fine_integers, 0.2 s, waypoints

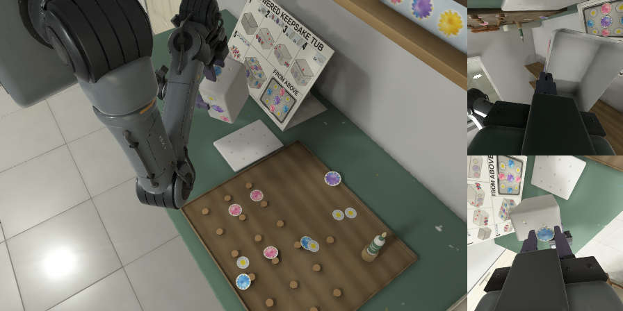R 356 -54 291, 25 14 -96, -89 -35 -28, 37. L 343 -16 142, 39 -92 1, 89 37 28, 2. Base. Camera -89 -654 923, 38 45 -81, 76 -66 -1
35562,-5449,29092,-23843,16152,-1865,3677,34269,-1600,14159,10715,11986,-6976,181,0,0,0

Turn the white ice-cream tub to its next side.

35487,-5390,29091,-23823,16119,-1824,3376,34222,-1657,14159,10711,11967,-6976,36,-4,9,0
